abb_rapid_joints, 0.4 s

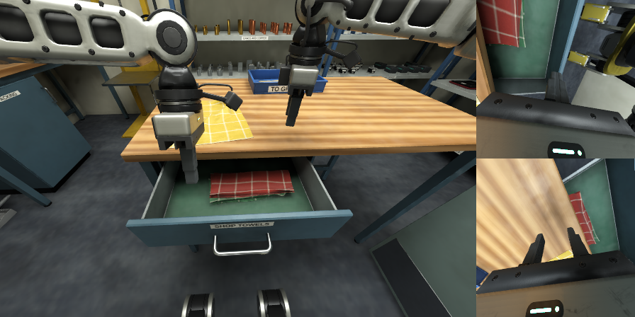R joints 115 32 -102 83 -70 94 -25, 490 -158 917, 0 0 -100, -96 26 0, 46. L joints 117 28 -104 105 131 -89 -18, 324 74 885, -34 0 -94, -94 1 34, 0. Torso joints 237. Base. Head -3 43. Camera 123 -4 1115, 73 -4 -68, -5 -100 0
T_ROB_R: MoveAbsJ [114.8,32.2,-101.8,83.4,-69.6,94.2,-25.0], vmax, fine, tool0;
T_ROB_R: g_MoveTo 45.6;
T_ROB_L: MoveAbsJ [116.5,27.6,-103.9,105.5,131.2,-89.2,-18.1], vmax, fine, tool0;
T_ROB_L: g_MoveTo 0.0;
Set_torso [237.1];
Set_base [0.0,0.0,0.0];
Set_head [-2.8,43.0];

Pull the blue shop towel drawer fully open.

T_ROB_L: MoveAbsJ [112.2,27.6,-106.0,108.1,126.5,-84.7,-17.0], vmax, fine, tool0;
Set_base [-0.2,0.0,0.0];
Set_head [-2.7,43.0];
